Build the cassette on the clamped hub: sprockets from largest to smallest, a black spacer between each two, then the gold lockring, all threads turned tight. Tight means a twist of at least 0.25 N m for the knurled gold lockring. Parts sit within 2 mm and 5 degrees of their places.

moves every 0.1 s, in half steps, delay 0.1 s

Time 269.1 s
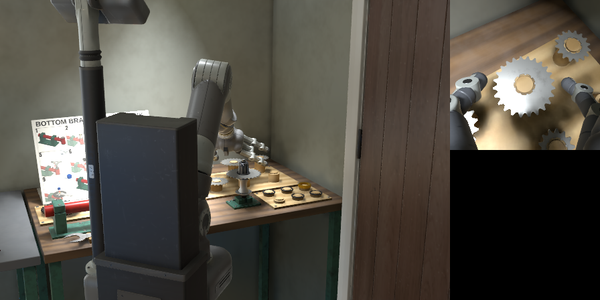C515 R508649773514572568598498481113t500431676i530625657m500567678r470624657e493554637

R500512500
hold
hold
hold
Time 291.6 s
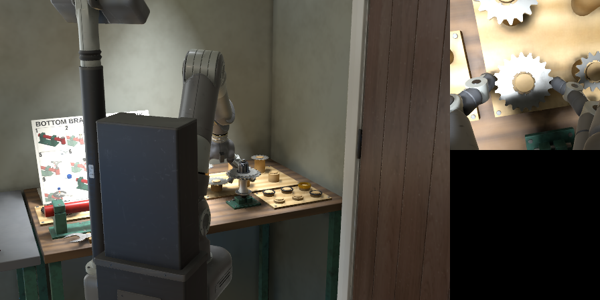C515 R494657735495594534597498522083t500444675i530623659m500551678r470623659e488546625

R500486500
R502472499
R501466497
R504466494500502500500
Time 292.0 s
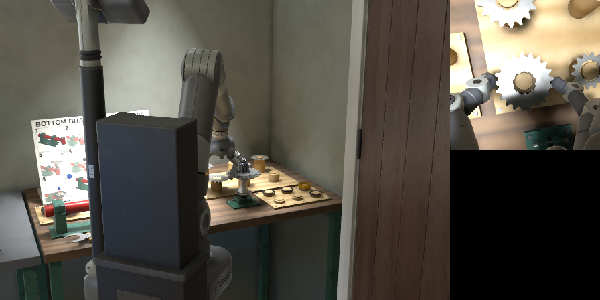C515 R494653735495594534597497522083t500445676i530623659m500551678r470623659e488545624

R510460489500508500500
R515450480500512500500
R522436470500516500500
R528426461497520499500
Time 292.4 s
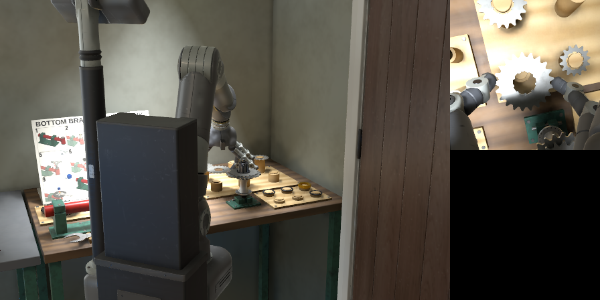C515 R496644732497594535599497516083t500445676i530623659m500551678r470623659e486543618

R532422455497524499500
R532422455497524499500
R538432448497524499500
R547450439497526499500
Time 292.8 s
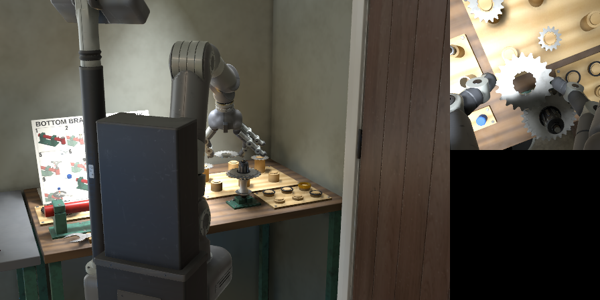C515 R503627722503594534600497498083t500445676i530623658m500551678r470623659e482539606

R550474436498524501500
R548494437498520501500
R539506450497516499500
R527512464497512499500
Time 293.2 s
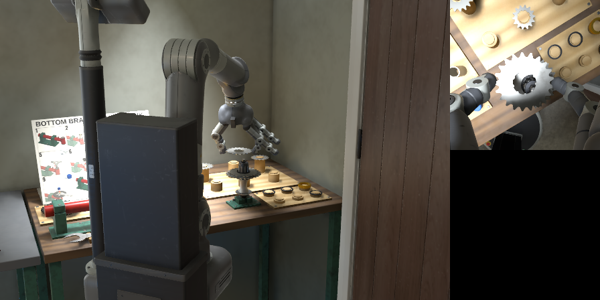C515 R514622708509594532598497481083t500445676i530623658m500551678r470623659e479537595

R514520483
R506526493
R502526499
R500524500
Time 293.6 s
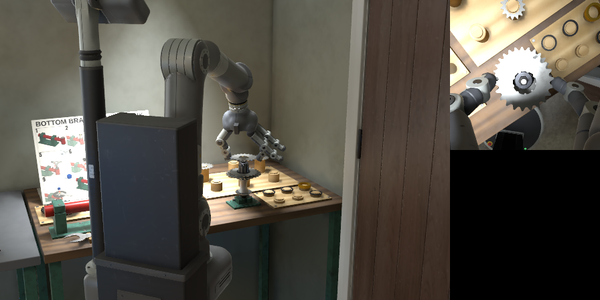C515 R517627705510595531597497478083t500445676i530623658m500551678r470623659e479536593

R500514500
R500504500
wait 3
R498502501
R498504501500502500500
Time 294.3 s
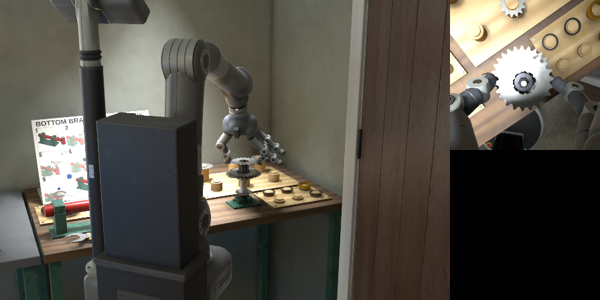C515 R517630705510595531597497478083t500445676i530623658m500551678r470623659e479536594

R498508501
R499512498
R500516500
R500516500
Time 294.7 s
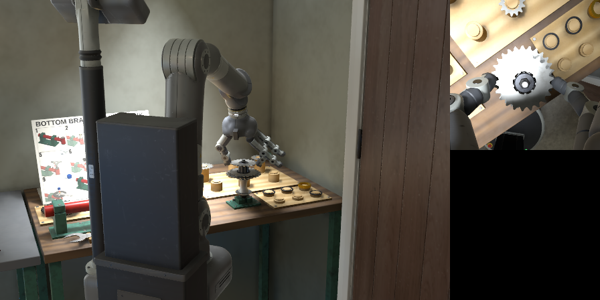C515 R517631705510595531597497477083t500445676i530623658m500551678r470623659e479536594

R500510500
hold
hold
R500508500
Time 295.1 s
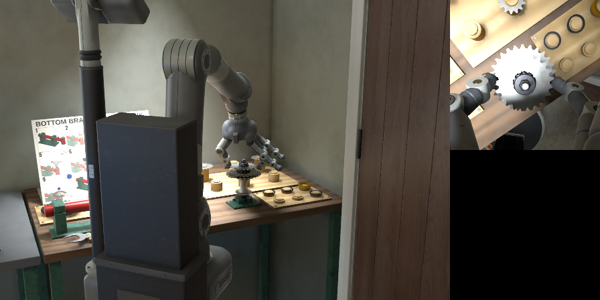C515 R517634705510595531597497477083t500445676i530623658m500551678r470623659e480537595

R500516500
R500512500
hold
hold
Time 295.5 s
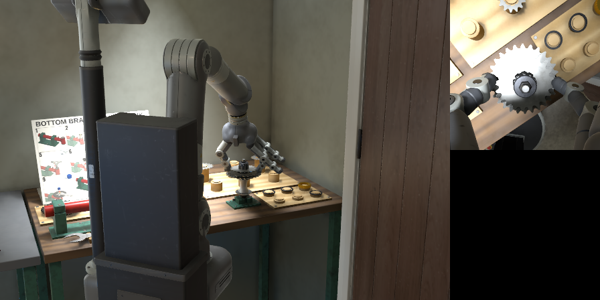C515 R517636705510595531597497477083t500445676i530623658m500551678r470623659e480537595

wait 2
Rt500499500i500501499m500492499r500501499
Rt500499500i500501500m500499500r500501500
Rt500499500m500501500
Rt500499500m500503500
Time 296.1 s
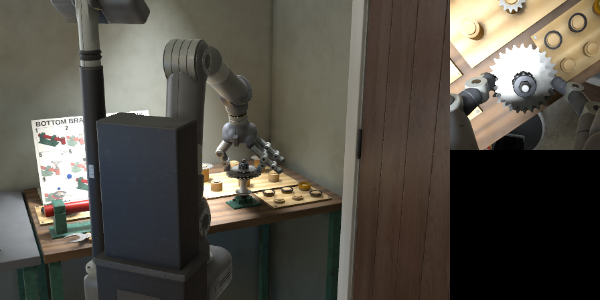C515 R517636705510595531597497477085t500443676i530623659m500552678r470622659e480537595

Rt500497500i500501500m500504500r500501500
Rt500494500i500501500m500508500r500501500
Rt500491500m500509500r500501500
Rt500494500m500507500
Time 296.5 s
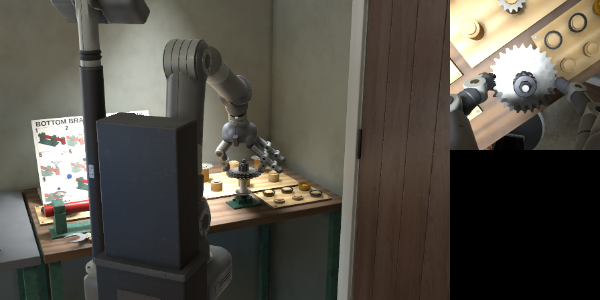C515 R517636705510595531597497477095t500439676i530625657m500558678r470624657e480537595

Ri500500499r500500499
Rr500501499
Ri500503497
hold
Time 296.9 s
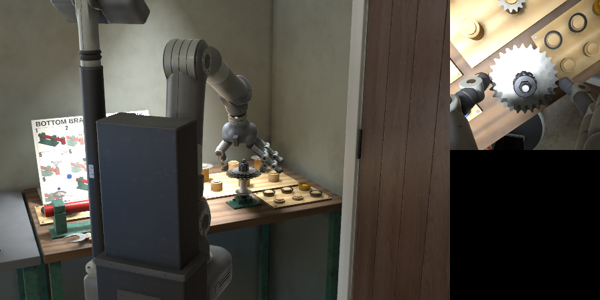C515 R517636705510595531597497477104t500435676i530620661m500563678r470625657e480537595

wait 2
R500486500t500508500m500493500
R501470502t500512500i500503497m500489500
R510464508498506501500t500511500m500489500
R523468518495514502500t500507500m500489499
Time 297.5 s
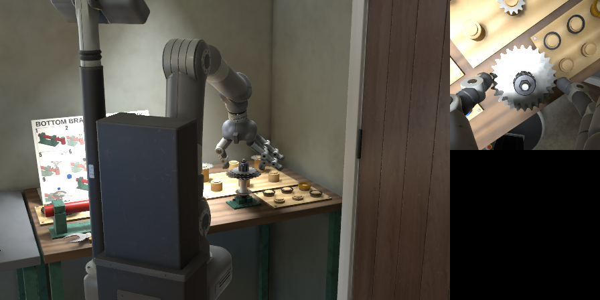C515 R517634705510595531597497477098t500438676i530621660m500559678r470625657e479536595

R535484528491522504500t500505500m500488493
R541496532489526505500t500505500m500488488
R542506534489526505500t500509494m500488484
R538514531489526505500t500512488m500496493
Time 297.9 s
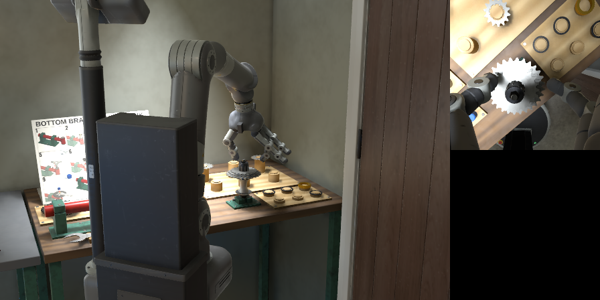C515 R523628710512597523593498463069t500448676i530620661m500541672r470625657e483538603

R531528525490526507500t500512484m500497494
R525540522490526507500t500509493m500498499
R522544519493526508500t500503503i500502498m500494496r500496503
R522546519493526508500t500497502i500504496m500499499r500500499
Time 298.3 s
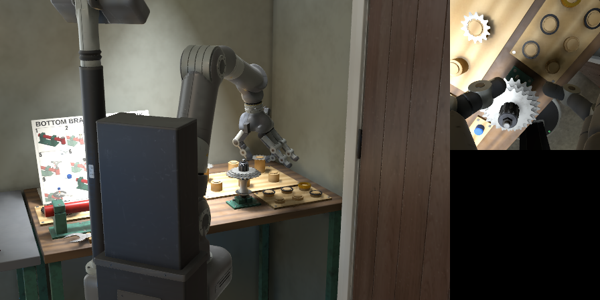C515 R531634716510599513583498445048t500463662i530620661m500534662r470625657e489543617

R523546516493526508500t500499495r500501499
R523546518493526510500t500501493m500502500
R521544517493528510500t500501498m500498499
R521544517493526508500t500502502i500502498m500494497r500495504
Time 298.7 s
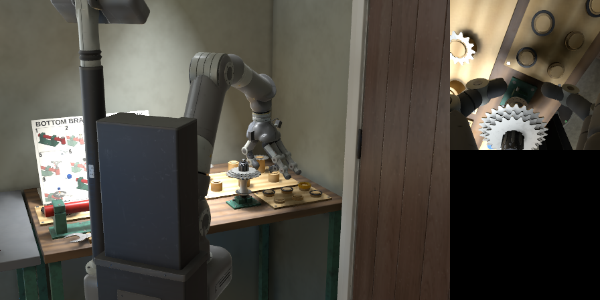C515 R535644719505600505570500429046t500463660i530619662m500533660r470625657e494549628

R517546514494518507500t500501499i500505496m500501500r500500501
R513548509497514503500r500501499
R508540503499508503500i500505496e515514515
R500530500i500504496e513508505
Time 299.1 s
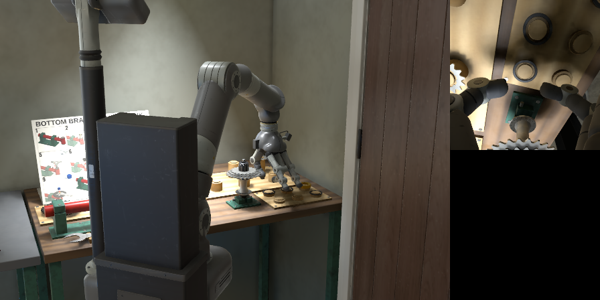C515 R539653722501600500559500420043t500465659i530620661m500531659r470623658e498556637

R502516499
hold
Ri500501499
hold
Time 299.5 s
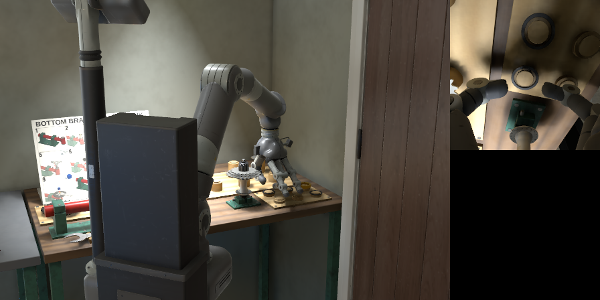C515 R539659722500600500558500418045t500465658i530624657m500533660r470624657e500557638

hold
R499512498
R501522497
R502526499
R500522500
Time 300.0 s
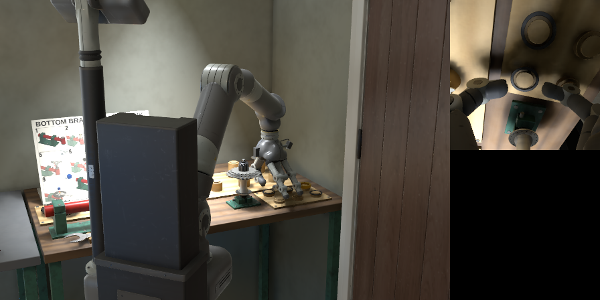C515 R539661722500600500558500418045t500465658i530625657m500533660r470624657e500557638

R500512500
hold
hold
hold
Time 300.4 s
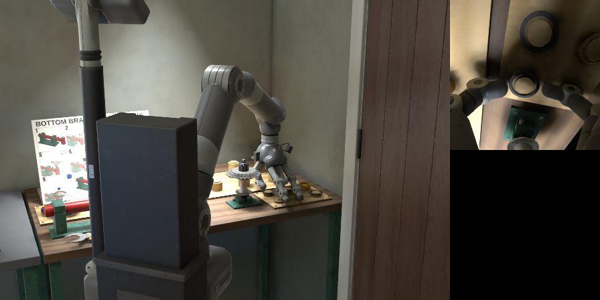C515 R539664722500600500558500418045t500465658i530625657m500533660r470624657e501558639

hold
Rt500503500m500495500
hold
Rt500504500m500495500
Rt500503499i500499501m500499499r500500501
Rt500505498i500496504m500495498r500496504
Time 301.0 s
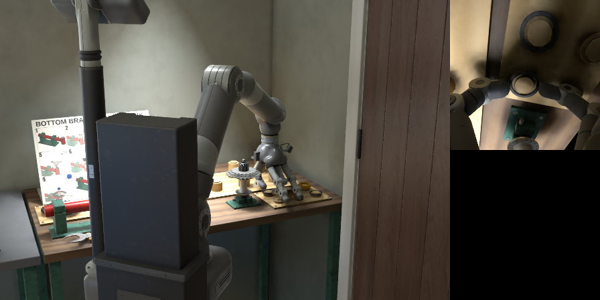C515 R539664722500600500558500418037t500468658i530625657m500528660r470624657e501558639

Rt500501500i500500501m500499500r500500501
Rt500502499i500497503m500494499r500497503
Rt500505498i500495504m500490497r500495504
Rt500506497i500491507m500489495r500491507
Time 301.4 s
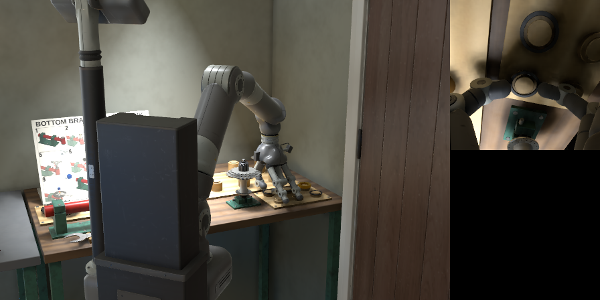C515 R539664722500600500558500418035t500469658i530622659m500527660r470622659e501558639

Rt500508497i500492506m500488495r500492506
Ri500492506m500489496r500492506
Rt500507498i500492505r500492505
Ri500492505m500490496r500492505
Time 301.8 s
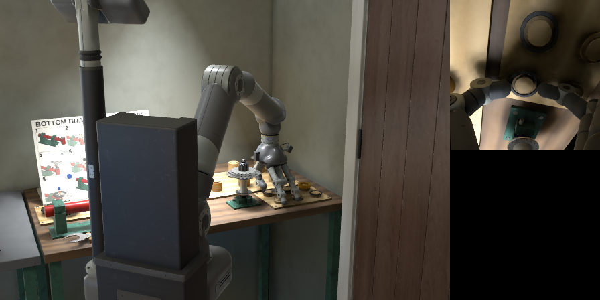C515 R539664722500600500558500418035t500469658i530612667m500527660r470612667e501558639

R500494500t500506498i500492505m500491497r500492505
R500478500t500505498i500492505r500492505
R497462499502498499500i500493504m500492497r500493504
R496454495502494499500t500504498i500496502m500493497
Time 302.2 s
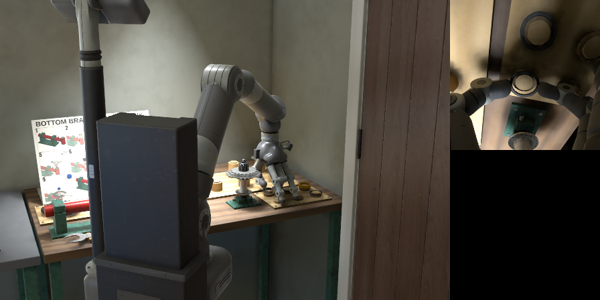C515 R539661722500600500558500418035t500469658i530602673m500527660r470602673e500557639

R490444493499490498500
R487430491497484499500i500499500m500494498
R481416487498480501500t500503499
R479408483500478500500m500495498r500501499
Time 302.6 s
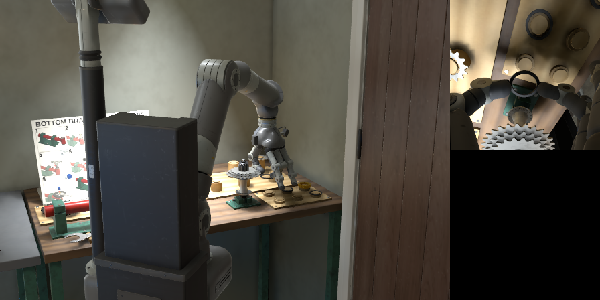C515 R537649721501600500564500423035t500469658i530599675m500527660r470599675e498553634

R472410477500478500500i500502499
R460420470498476501500r500502498
R448440462498476501500i500503498r500502499
R438462455498478501500i500503498r500502499
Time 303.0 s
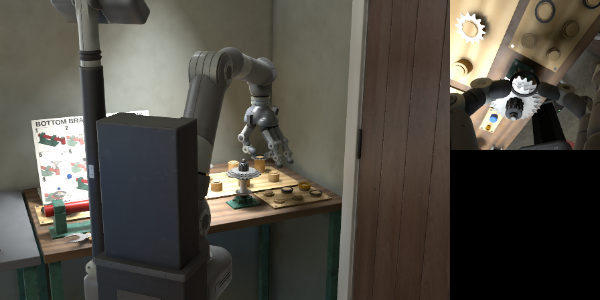C515 R529629715501600501578500437035t500469658i530600674m500527660r470600674e493547625

R440480455498482501500r500502499
R453494464498486501500
R470508478498492501500
R487520491499496503500
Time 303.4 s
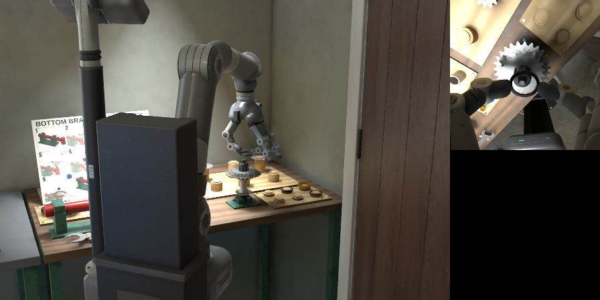C515 R518625706501600501585499448035t500469658i530602672m500527660r470602673e487541614

R497526497
R499528498500500500500
R500520500
R500508500
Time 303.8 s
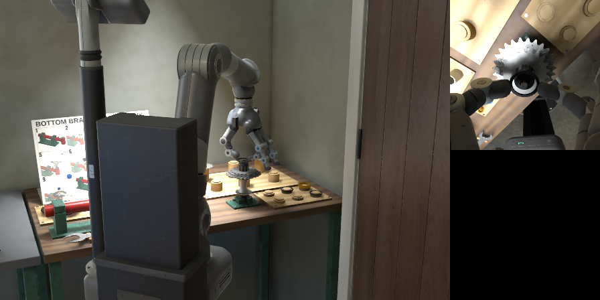C515 R517630705500600500586500448035t500469658i530602672m500527660r470602672e486541613

hold
R500500500
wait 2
R500502500
R500506500
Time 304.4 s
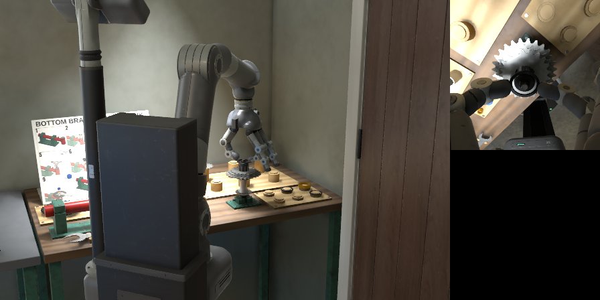C515 R517631705500600500586500448035t500469658i530602672m500527660r470602672e486541613

R500512500
R500516500
R500518500
R500522500
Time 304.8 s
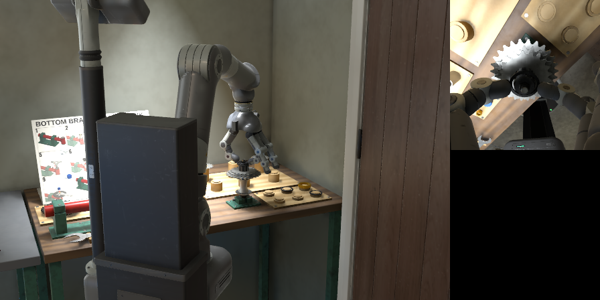C515 R517633705501600500586500448035t500469658i530602672m500527660r470602672e487541614

R499522498
R499520498
hold
hold
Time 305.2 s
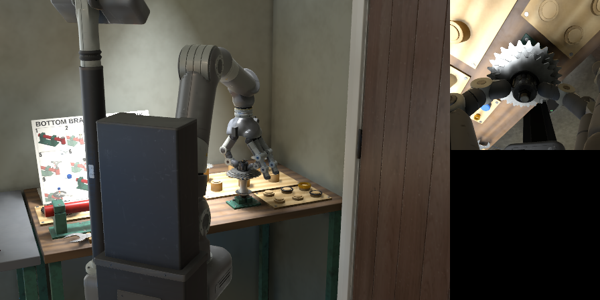C515 R517638705500600500586500448035t500469658i530602672m500527660r470602672e487542615

R500500500
hold
Rt500502499i500501500m500496498
Rt500501500i500501500m500499500
Rt500499500i500499500m500501500
Rt500498500i500499500m500502500
Rt500496500m500504500
R500498500t500495500i500510494m500506500r500510494
Ri500516490r500515490
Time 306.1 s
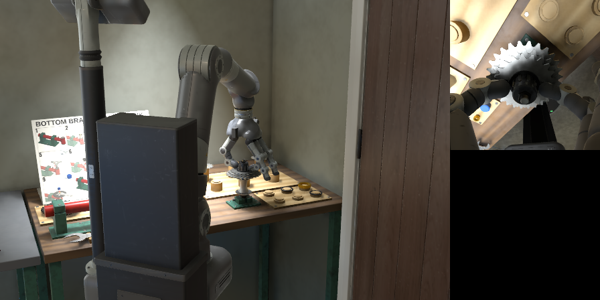C515 R517638705500600500586500448040t500467658i530603672m500530660r470603672e487542615

Rt500498500i500517489r500515490
Ri500512491r500512491
R500494500i500507494r500508494
R500486500r500505496
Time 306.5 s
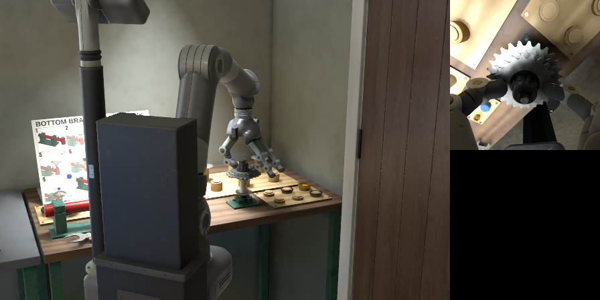C515 R517638705500600500586500448046t500464658i530621660m500534660r470621660e487542615

R502466499i500505496
R502450499r500501499
R500450500
R498462501i500501499
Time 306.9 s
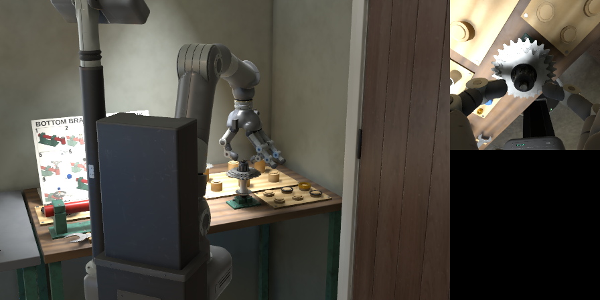C515 R517630705501600501586500448046t500464658i530624657m500534660r470624658e486541613

R500478500
Rr500502498
hold
hold
R500480500t500496506m500509512
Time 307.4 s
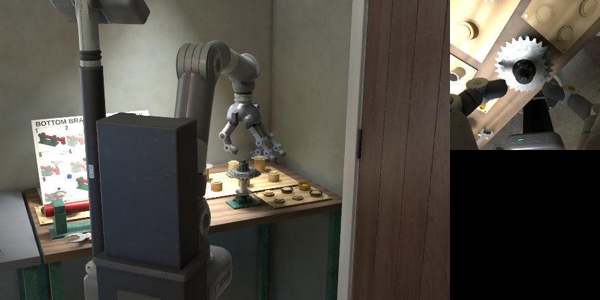C515 R517626705501600500586500448046t500464658i530625657m500534660r470623659e486541612

R497464503502498499500t500486516m500513516r500503497
R484474523509492496500t500480516m500513512
R469494543515484493500t500484511m500512507
R459512556520478491500
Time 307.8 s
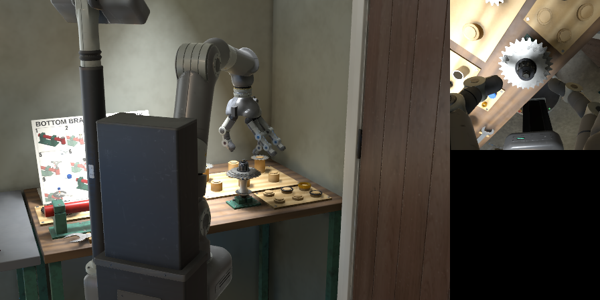C515 R516621707502600504587500451072t500452672i530625657m500547675r470623659e485540611

R459524560525476491500
R459528560526476490500
R457528561525478491500
R457528561525478491500
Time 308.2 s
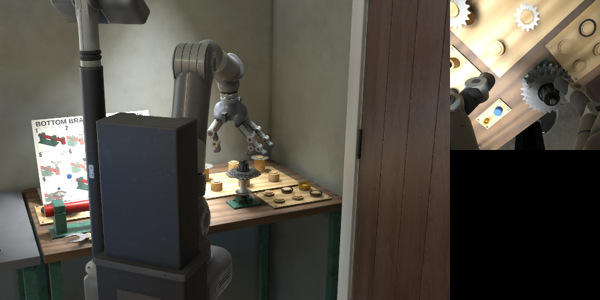C515 R507625721506598520594501467089t500443676i530625657m500555678r470622659e483540611

R458528563526476490500
R458530563528476494500
R458528563529476496500
R460528562528478498500
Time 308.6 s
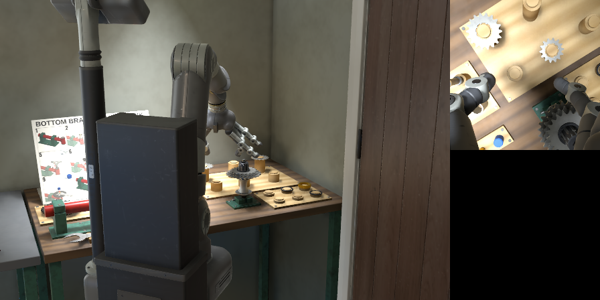C515 R497631735507592539599499484088t500443676i530625657m500555678r470622659e482541613

R460530562529478500500
R460530562529476500500
R464530560528476498500e528514529
R465528558526478499500
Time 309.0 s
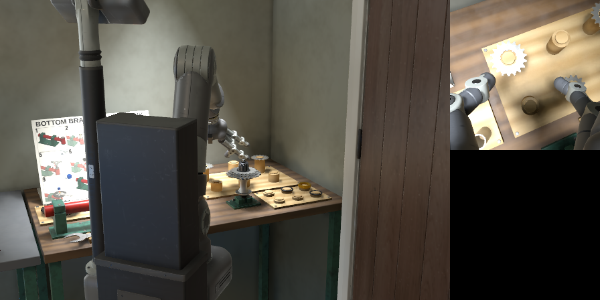C515 R488637749499582557600500502088t500443676i530625657m500555678r470622659e484543618

R470528551522482501500
R480532533516488502500
R491532515509494500500
R497520503
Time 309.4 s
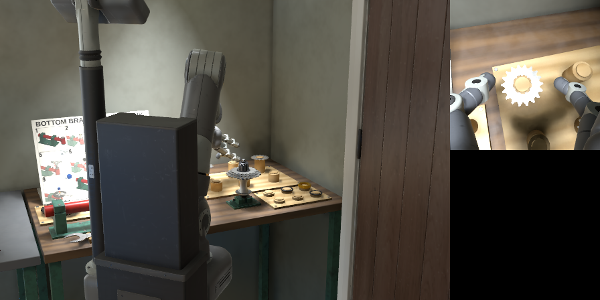C515 R481644760491573568599498515088t500443676i530625657m500555678r470622659e490547625

hold
hold
hold
hold
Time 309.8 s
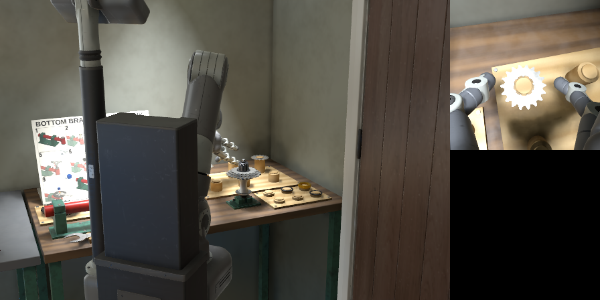C515 R481646760491572569599498516088t500443676i530625657m500555678r470622659e491548627

R500512500
R502524499
R502528499
R499520498501500502500
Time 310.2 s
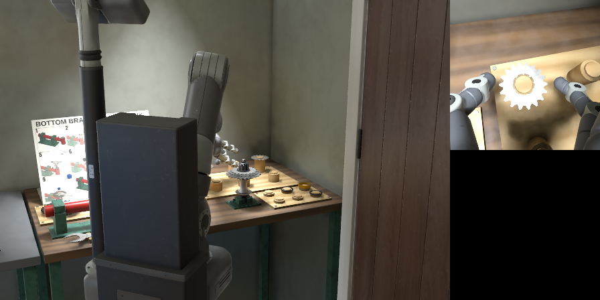C515 R481649760491572569599498516088t500443676i530625657m500555678r470622659e492548628

R499512498
hold
hold
hold
hold
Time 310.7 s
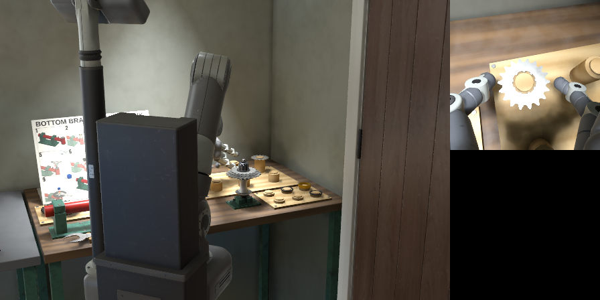C515 R481652760490572569599498516088t500443676i530625657m500555678r470622659e493549629

hold
R500498500499500498500
hold
hold
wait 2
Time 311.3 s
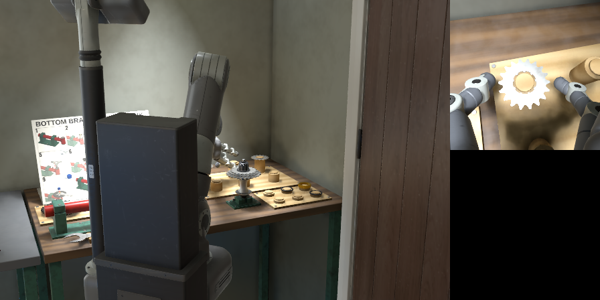C515 R481651760491572569599498516088t500443676i530625657m500555678r470622659e492549629

hold
Rt500508500m500488500
Rm500489500
Rm500489500
Rm500490500
Rt500505499m500490499
